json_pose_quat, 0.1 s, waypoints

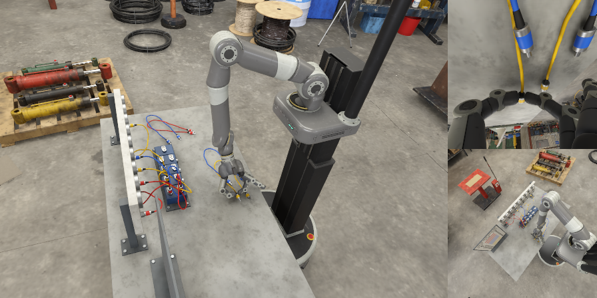R 377 115 870, -12 53 -84, -99 -2 14, 8, tips 0 -18 157, 30 116 164, 0 14 160, -30 120 161. Base. Camera 836 868 1989, -32 -65 -69, -93 37 8
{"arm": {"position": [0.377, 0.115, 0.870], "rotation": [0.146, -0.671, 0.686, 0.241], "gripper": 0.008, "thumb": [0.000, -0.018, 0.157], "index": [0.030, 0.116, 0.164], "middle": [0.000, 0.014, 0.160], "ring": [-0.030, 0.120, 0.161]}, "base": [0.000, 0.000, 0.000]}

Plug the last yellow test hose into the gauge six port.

{"arm": {"position": [0.376, 0.115, 0.920], "rotation": [0.145, -0.671, 0.686, 0.242], "gripper": 0.000, "thumb": [0.000, -0.011, 0.154], "index": [0.030, 0.106, 0.170], "middle": [0.000, 0.003, 0.154], "ring": [-0.030, 0.113, 0.167]}}
